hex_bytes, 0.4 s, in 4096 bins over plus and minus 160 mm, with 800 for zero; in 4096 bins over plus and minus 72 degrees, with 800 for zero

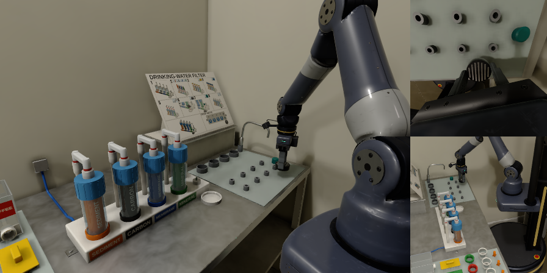R 307 364 803, 1 100 0, 45 -1 89, 54. Base. Camera 418, 0 31 95, 100 -1 0

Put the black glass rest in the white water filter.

A4231F7F6800800800998800800800
